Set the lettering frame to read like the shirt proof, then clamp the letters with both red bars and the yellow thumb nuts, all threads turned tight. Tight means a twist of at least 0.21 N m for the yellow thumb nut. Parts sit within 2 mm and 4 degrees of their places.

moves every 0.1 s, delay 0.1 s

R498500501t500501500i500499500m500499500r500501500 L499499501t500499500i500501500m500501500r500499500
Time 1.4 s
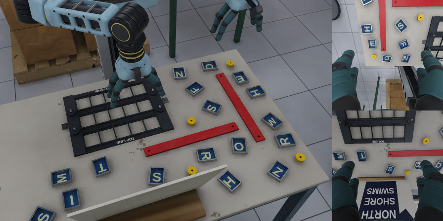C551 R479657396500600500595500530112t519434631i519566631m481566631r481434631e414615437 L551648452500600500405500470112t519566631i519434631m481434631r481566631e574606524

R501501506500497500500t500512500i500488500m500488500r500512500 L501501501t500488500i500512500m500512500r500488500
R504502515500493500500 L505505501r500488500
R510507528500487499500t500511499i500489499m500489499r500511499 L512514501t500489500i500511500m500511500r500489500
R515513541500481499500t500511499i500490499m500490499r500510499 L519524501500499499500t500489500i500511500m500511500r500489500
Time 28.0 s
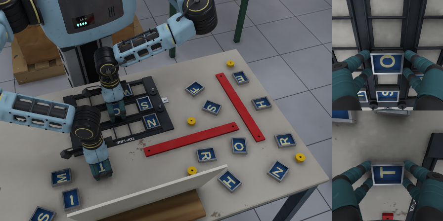C551 R448717376500600500464500593053t519466631i519535631m481535631r481466631e376638386 L455715429500600500470500595059t519537631i519462631m481462631r481537631e523636455

R500478503t500505499i500492499m500492499r500508499 L503476502i500498500
R501470510500501500500t500503499i500494499m500495499r500505499 L511477505
R501467522t500502500i500496500m500496500r500503500 L523482510e522486516
R502472537500502501500t500502500i500497500m500498500r500502500 L541486516e536486529
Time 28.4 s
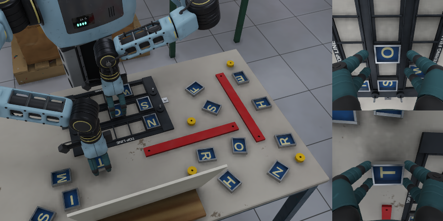C551 R448710377501600500464500593054t519465631i519535631m481535631r481465631e375635386 L457707430500600500470500595066t519541631i519459631m481459631r481541631e525633456

R502481550500502501500t500501500i500498500m500499500r500502500e502489500 L557489522e545487542
R503492558500503501500r500502500 L569492526e550491555
R502500560500503500500m500498500 L575495529e551494567
R501507552t500503500i500496499m500496499r500504499 L577498530e546497575
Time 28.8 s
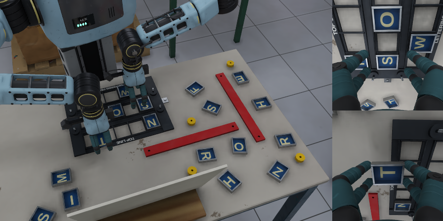C551 R449704393500600499467501594055t519465631i519536631m481536631r481464631e375632386 L476704437499600500470500595066t519541631i519459631m481459631r481541631e539628468

R501510540501502500500t500504500i500494499m500495499r500505499 L578499530e538499581
R500509525 L578499530
Rt500503500i500495500m500496500 L578499530
Rt500502500i500497500m500497500r500503500 L578500530
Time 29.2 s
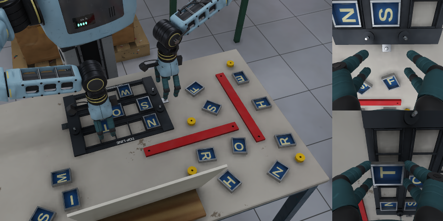C551 R450707406500600500469500595054t519465631i519536631m481536631r481465631e378632385 L503703446499600499470500595066t519541631i519459631m481459631r481541631e554628495

Rt500501500i500498500m500498500r500502500 L578501530
Rm500498500r500501500 L578501530
L578501530
Rt500502500i500496500m500497500r500503500 L578502530
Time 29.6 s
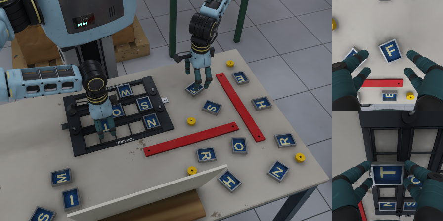C551 R450707406500600500469500595055t519465631i519536631m481536631r481464631e379633385 L529703456499600499470500595066t519541631i519459631m481459631r481541631e556632524

Rt500503500i500495500m500496500r500505500 L578502530
Rm500495500 L575504529
L570506527
Rm500497500r500503500 L558510523
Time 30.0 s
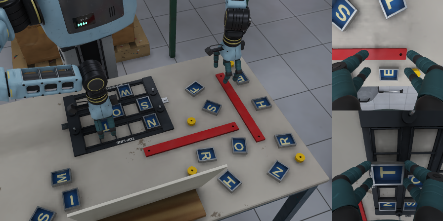C551 R450707406500600500469500595055t519465631i519536631m481536631r481465631e379633385 L555704465499600500470500595066t519541631i519459631m481459631r481541631e551635539

Rt500502500i500497500m500498500r500502500 L544512517
Rt500501500i500498500 L526510511
Rm500499500r500502500
Rt500502500m500498500
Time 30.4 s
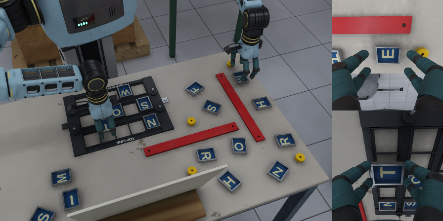C551 R450707406500600500469500595055t519465631i519536631m481536631r481464631e379633385 L569708470499600500470500595066t519541631i519459631m481459631r481541631e550636542

Rt500503499i500495499m500496499r500504499 L500500501
Ri500494499m500495499r500505499
hold
Ri500496500m500497500r500503500
Rt500502500i500497500m500498500
R498500499r500502500 L497499500
L497498499
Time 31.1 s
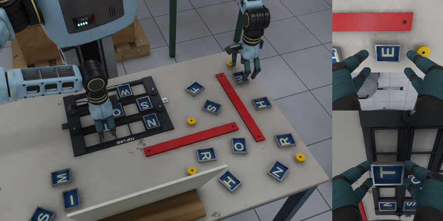C551 R450707406500600500469500595055t519465631i519536631m481536631r481465631e379633385 L570708470500600500470500595066t519541631i519459631m481459631r481541631e550636542

Rm500497500r500503500
Rt500503500i500495500m500496500r500504500
hold
hold
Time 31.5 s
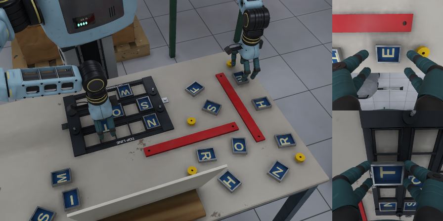C551 R450707406500600500469500595055t519465631i519536631m481536631r481465631e378633385 L570708470500600500470500595066t519541631i519459631m481459631r481541631e550636542

R499509500i500496499m500497500 L498508501
R499518500500499500500t500502500i500497499r500503500 L497516501
R498522499m500498500r500502500 L497522500
R498519500 L497522500
R499513500m500497500r500503500 L498517500
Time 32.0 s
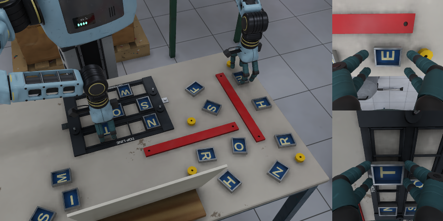C551 R450712406500600500468500595055t519465631i519536631m481536631r481464631e379635385 L569712470500600500470500595066t519541631i519459631m481459631r481541631e550637541

R499508501t500503500i500496500m500496500r500504500 L498511501
R499505500i500495500 L499505501
R499503500 Lt500495500i500504500m500505500r500495500
R499502500t500502500i500496500 L499501500
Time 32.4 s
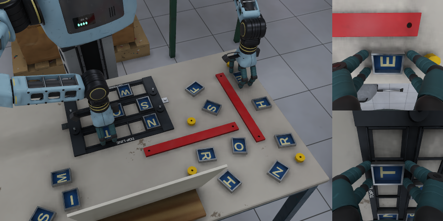C551 R450715406500600500468500595055t519465631i519536631m481536631r481465631e380637385 L569717470500600500470500595066t519541631i519459631m481459631r481541631e551637540

Ri500497500m500498500r500502500 Lt500495500i500504500m500505500r500495500
R498500501t500501500i500499500m500499500r500501500 Li500504500m500504500r500496500
R498498501t500499500i500501500m500501500r500499500 Lt500491499i500515498m500514498r500486498
R499492501t500497500i500503500m500503500r500497500 L499498501t500485497i500524495m500523495r500477495
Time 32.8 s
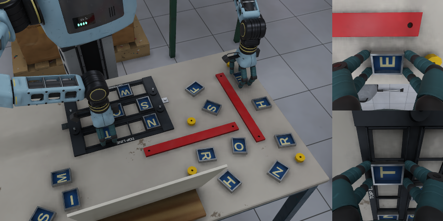C551 R450716406500600500468500595055t519465631i519536631m481536631r481464631e380637385 L569717470500600500470500595058t519536631i519462631m481464631r481536631e551637540

R499486500t500495500i500505500m500505500r500495500 L499495501i500521496r500479496
R499479500 L499487501t500492499i500513498m500515498r500486498
R498476499 L497478499t500495500i500509499m500510499r500490499
R494477491500496500500i500501500 L487470496t500497500i500506500m500507500r500493500
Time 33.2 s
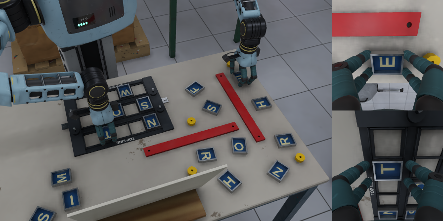C551 R450712406500600500468500595064t519460631i519540631m481540631r481460632e379635385 L569716470500600500470500595053t519534631i519465631m481465631r481534631e551637541

R487481479500492500500 L474467491t500498500i500504500m500505500r500495500
R479485462500485500500 L455472484t500499500i500502500m500504500r500497500
R471488448500480500500 L438480478i500502500m500503500r500498500
R466492436500475500500 L425489473t500499500i500501500m500502500
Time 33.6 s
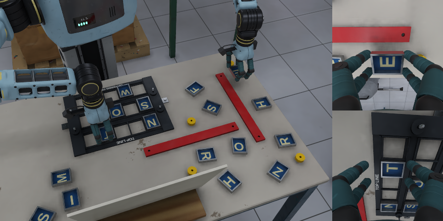C551 R446705400500600500461500592065t519459631i519541631m481541631r481459631e373632386 L562706468500600500470500595055t519535631i519464631m481465631r481535631e550636542

R463495431500473500500 L418494472t500499500r500499500
R462498429499472500500e473498510 L416497470i500501500r500498500
R461499428499472500500e480498509 L414498470i500502500m500503500r500497500e513480436
R461500427499472500500 L414499471i500503499m500504499r500496499e509476424
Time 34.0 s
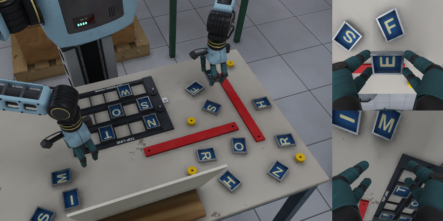C551 R435703378500600501435499576065t519459631i519541631m481541631r481459631e361632390 L536703458501600500470500595056t519535631i519463631m481464631r481536631e554635531

R461501428499472500500 L415498471500499501500t500498499m500505499r500495499e501473414
R462504431499472500500 L415500472
R465506435498474500500 L414500471t500498500i500503500m500504500r500496500
R471510446498479500500 L414500471m500503500r500497500
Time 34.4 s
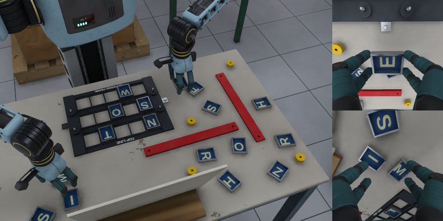C551 R422704353500600502414500551065t519459631i519541631m481541631r481459631e357632391 L508703448501600501469500595055t519535631i519464631m481465631r481535631e555628503

R478513460498484500500 L413501470i500502501e458500411
R487511477 L413501470t500499500e448503417
R494506490499495501500 L413501471i500502500e441505426
R499501498 L413501472e436508436
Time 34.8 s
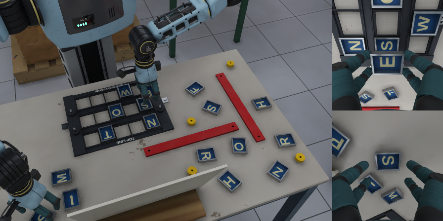C551 R413707338501600501405500532065t519459631i519541631m481541631r481459631e360635390 L479703437501600501469499595056t519535631i519463631m481464631r481536631e543627473

L414502472t500498500i500503500m500504500e430510445
L417503472r500496500
L423505474
L436508478
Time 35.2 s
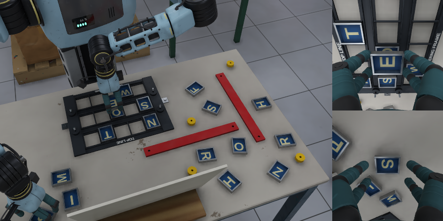C551 R413708337500600501405500530065t519459631i519541631m481541631r481459631e360635390 L450704428501600501469499595055t519535631i519464631m481464631r481536631e519630453

L451510484498499501500
L471508491t500499500r500497500
Li500502500m500503500
L496502499
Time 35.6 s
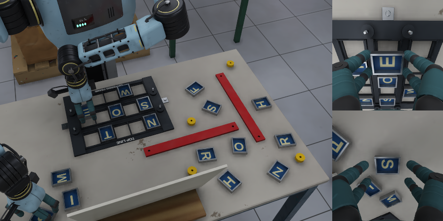C551 R413708337500600500405500530065t519459631i519541631m481541631r481459631e360635390 L432707421501600501468499595055t519535631i519463631m481464631r481535631e502634446

Lr500497499
Li500503499m500504499r500496499
hold
Lt500498500
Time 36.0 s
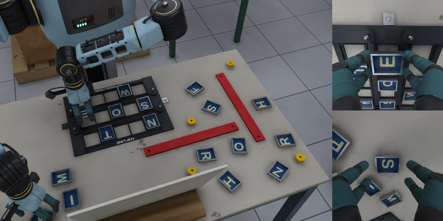C551 R413708337500600500405500530065t519459631i519541631m481541631r481459631e360635390 L431707421500600500468500595056t519535631i519464631m481464631r481535631e501635446

hold
R501498502 L502499503i500502500r500497500
Lt500499500m500503500
hold
R501499502 Li500502500
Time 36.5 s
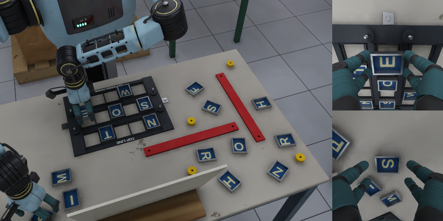C551 R413708337500600500405500530065t519459631i519541631m481541631r481459631e360635390 L431707421500600500468500595056t519535631i519463631m481464631r481536631e501635446

Lm500504500
Lt500498500i500503500r500496500
hold
R500503502 L500505501
R499511501 L500513502500501500500
R499518501500501500500 L500519502500502500500t500499500i500502500m500503500r500497500
R499522501 L500519502
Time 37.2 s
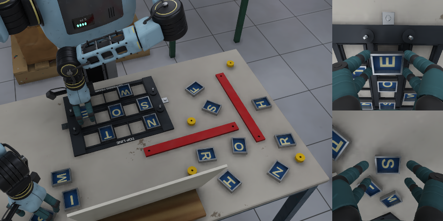C551 R413709337500600501405500530065t519459631i519541631m481541631r481459631e361635390 L431709421500600500468500595055t519535631i519464631m481464631r481535631e501635446

R499520501 L500516501
R500514501 L500511501
R500508502499500500500 L500507502m500504500
L500505502i500503500
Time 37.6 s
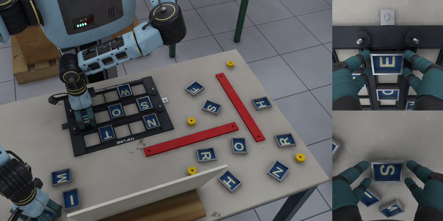C551 R413716337500600501405500531065t519459631i519541631m481541631r481459631e362638389 L431715421500600500470500595056t519535631i519463631m481464631r481536631e500638446

R500501502t500505500i500495500m500496500r500504500
R500501501
Ri500495500m500496500r500504500 Li500501500m500502500r500498500
Rt500502500i500496500m500497500r500503500 L500499501t500499500i500499500m500501500r500499500
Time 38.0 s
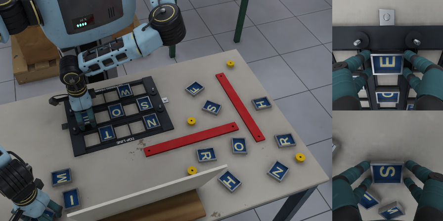C551 R413717337500600500405500531059t519463631i519538631m481539631r481462632e362638389 L431716421500600500470500595056t519535631i519464631m481464631r481536631e500639446

R500499501t500509499i500486498m500486498r500514498 L500495501t500502500i500498500m500498500r500502500e500496500
R500497501t500515498i500478496m500478496r500523496 L500489501t500505500i500496500m500496500r500505500e501493500
R500491502t500514497m500481496r500520496 L501482501t500505500i500496500m500495500r500505500e502490500
R500482502t500509499i500486498m500487498r500513498 L501477502t500504500i500497500e503488500
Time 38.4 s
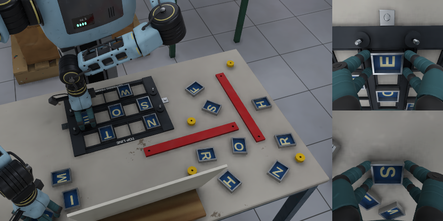C551 R413717337500600500405500531053t519466631i519535631m481535631r481465631e362638389 L431715421500600500470500595060t519537631i519462631m481463631r481537631e500638446

R502472508500496500500t500506499i500490499m500491499r500508499 L507476503m500498500
R506466518500488500500t500504499i500493499m500494499r500505499 L518479505
R511468535500476500500t500503500i500495500m500497500r500503500 L535484509500499500500
R515475552500464500500t500502500i500496500m500498500r500502500 L554488513
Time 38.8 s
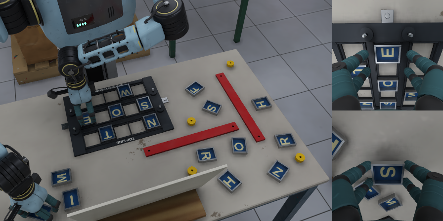C551 R413710339500600500404500526054t519465631i519535631m481535631r481465631e359635390 L433707422500600500470500595066t519541631i519459631m481459631r481541631e503634446

R520484567500453500500t500501500i500497500m500499500r500501500e481493510 L569491516
R522491577501446500500i500498500m500499500r500501500e485495507 L579494518501498500500e565488536
R524496581501443500500t500501500e491495505 L584497519
R524498583501441500500t500502500i500496500m500498500r500502500 L585498520
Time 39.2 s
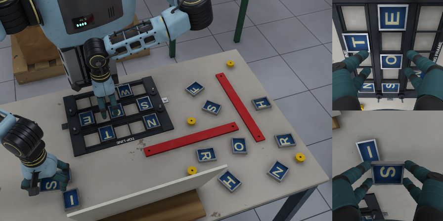C551 R419703358500600499402500479055t519465631i519536631m481536631r481464631e353633393 L453704426500600499469500595066t519541631i519459631m481459631r481541631e523630454

R524499584501441500500t500504500i500494499m500496500r500504500 L586499520501499499500
R524499584501441500500i500493499m500495500r500505500 L585498520501498499500
R524499584501441500500m500495499r500505499 L586499520
R524500584501441501500t500503499i500496499m500497499r500503499 L586499520e535499570
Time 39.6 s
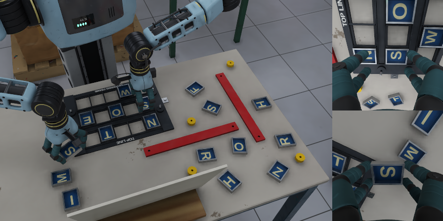C551 R428703385500600499438499422054t519465631i519535631m481536631r481464631e353632393 L482703432499600500467500594066t519541631i519459631m481459631r481541631e544628474

R523501584501441501500t500502500i500497500m500499500r500502500 L586500520500499499500e527500571
R523502584501441501500t500501500i500498500r500501500 L586500520500498499500e519501568
R522503582502442500500m500499500 L586501520
R522504579502444500500t500503500i500496500m500497500r500503500e574499489 L586501520501498499500
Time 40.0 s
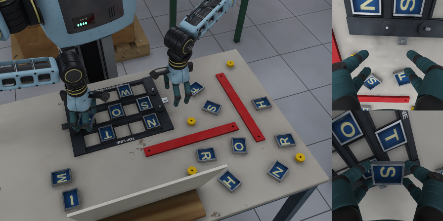C551 R436703413500600499502499400055t519465631i519536631m481536631r481464631e366632388 L511703438499600499465500594066t519541631i519459631m481459631r481541631e554628498

R519504570502451500500t500504499i500493499m500495499r500505499 L586502519
R515503557501460500500m500494499 L586502519
R510501539501473500500t500503500i500494500m500496500 L586502519500498499500
R505500521t500502500i500496500m500498500r500502500 L585501520
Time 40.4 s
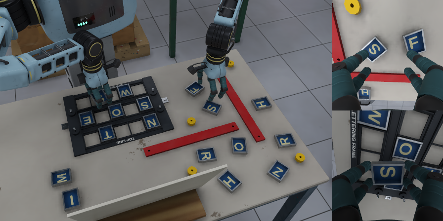C551 R443704437499600499557500418054t519465631i519535631m481535631r481465631e391631385 L540703444498600500464500593066t519541631i519459631m481459631r481541631e556631517

Ri500497500m500499500r500501500 L583502519500498498500
R499500502501499499500t500501500i500498499m500499500 L580503518e499501504
Rt500502500i500497499 L570504516501499498500e500498497
Ri500496500m500498500r500503500 L557503513
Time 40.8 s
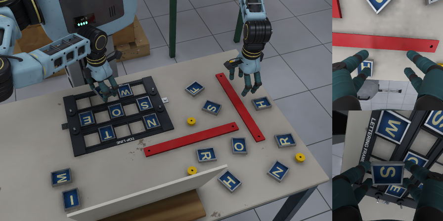C551 R445704442500600499567500426055t519465631i519536631m481536631r481464631e396632386 L569704450499600500462500593066t519541631i519459631m481459631r481541631e556633523

Rt500504500i500494500m500496500r500504500 L539501510
hold
Rt500503500
Rt500502500i500496500m500497500r500502500 L501499501500499499500
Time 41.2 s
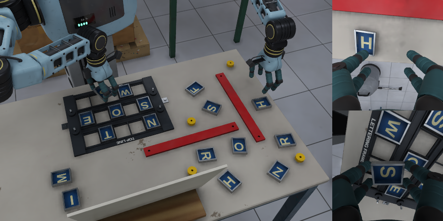C551 R445704442500600500567500426054t519465631i519536631m481536631r481465631e396632386 L584705453499600500462499592066t519541631i519459631m481459631r481541631e556632522

Rt500501500i500497500m500499500r500501500
Ri500498500
Rr500501500 L499500500
Rt500503500i500495500m500497500r500503500
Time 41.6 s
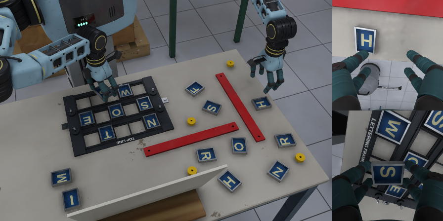C551 R445704442500600500567500426055t519465631i519536631m481536631r481464631e396632386 L585705453500600500461500592066t519541631i519459631m481459631r481541631e556632522

R498500500i500494499m500496499r500504499
R497500500t500504499
Rt500503500r500503500
R498500500t500502500i500497500m500498500r500502500
Rm500499500r500501500
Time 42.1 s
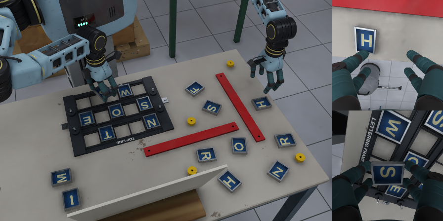C551 R445704442500600500567500426054t519465631i519536631m481536631r481464631e396632386 L585705453500600500461500592066t519541631i519459631m481459631r481541631e556632522

Rt500502500i500498500
Ri500496499m500498500r500503500
Rt500503499i500495499m500497500 B500500499
Rm500496500r500504500 B500501491
B500502477
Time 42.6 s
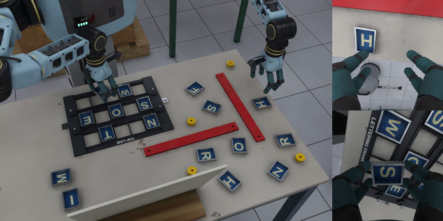C551 R445704442500600500567500426055t519465631i519536631m481536631r481464631e396632386 L585705453500600500461500592066t519541631i519459631m481459631r481541631e556632522

Ri500496500m500497500r500503500 B500503460
Rt500502500m500498500r500502500 B501503446
Ri500497500 B501504435
Ri500496500 B501504430
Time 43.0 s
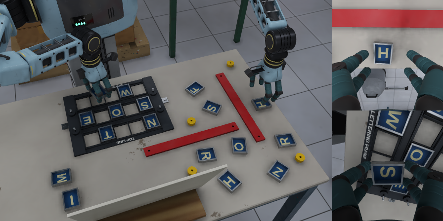C551 R440704441500600500559500419055t519465631i519536631m481536631r481464631e385632390 L580705438500600500471500596066t519541631i519459631m481459631r481541631e559632509

B501505429
Rt500503500i500495500m500497500r500503500 B501504433
B501504441
B501503454
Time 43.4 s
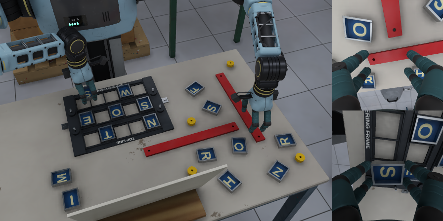C551 R429704440500600500541500409055t519465631i519536631m481536631r481464631e366632401 L567705408500600500490500600066t519541631i519459631m481459631r481541631e560632483

B500502469
Rt500502500i500496500m500498500r500502500 B500501486
hold
hold
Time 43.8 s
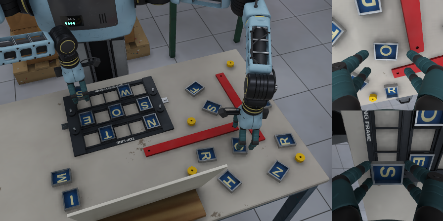C551 R424704440500600500532500405055t519465631i519536631m481536631r481464631e357632408 L558705395500600500500500600066t519541631i519459631m481459631r481541631e558632470

Rt500503500r500503500
Ri500495499m500497500
hold
Ri500496500
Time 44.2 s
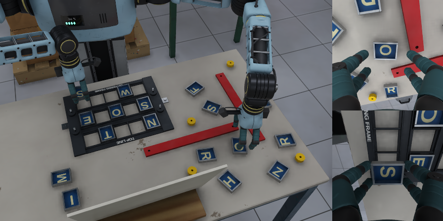C551 R425704440500600500532500405055t519465631i519536631m481536631r481464631e358632408 L558705396500600500500500600066t519541631i519459631m481459631r481541631e559632470

Rt500502500i500497500m500498500r500502500
hold
hold
R499514502 L497505499
R500527503t500503500i500495500r500503500 L496512498500501500500
